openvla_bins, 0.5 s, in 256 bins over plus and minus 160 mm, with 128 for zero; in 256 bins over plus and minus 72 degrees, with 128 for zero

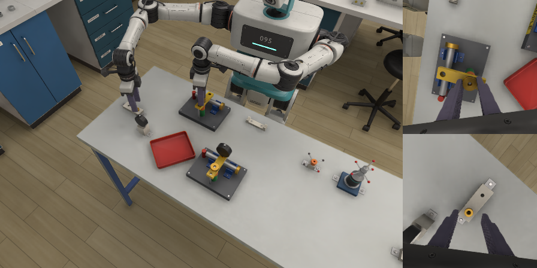R -295 -135 1204, 0 58 82, 5 -82 58, 51. L 2 -147 1131, 0 58 82, -18 80 -57, 30. Base. Camera 959, 0 -58 -82

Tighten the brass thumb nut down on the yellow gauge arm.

128 128 128 128 128 128 102 128 128 128 128 128 128 79 128 128 128
